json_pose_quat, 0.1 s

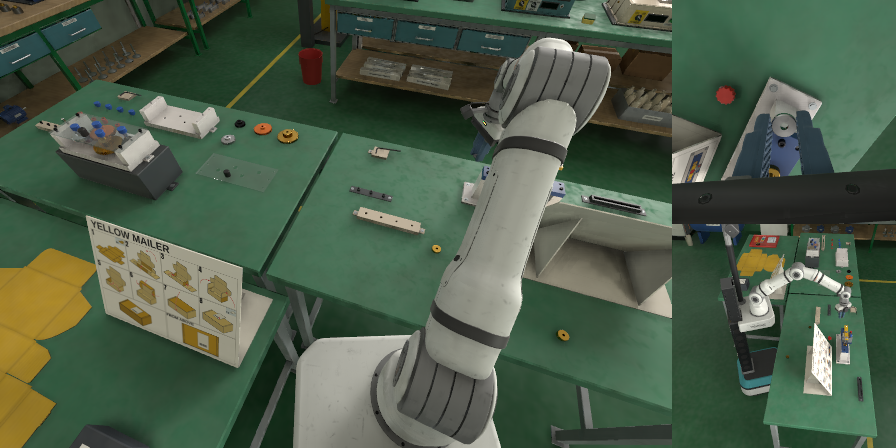R 657 -288 197, 0 0 -100, 98 17 0, 20. Base. Head -2 53. Camera -2 147 764, 60 -2 -80, -4 -100 0
{"arm": {"position": [0.657, -0.288, 0.197], "rotation": [0.002, 0.643, 0.766, 0.000], "gripper": 0.020}, "base": [0.000, 0.000, 0.000], "head": [-0.036, 0.932]}

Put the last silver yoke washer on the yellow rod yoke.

{"arm": {"position": [0.653, -0.343, 0.224], "rotation": [0.001, 0.648, 0.762, 0.001], "gripper": 0.000}, "head": [-0.034, 0.932]}
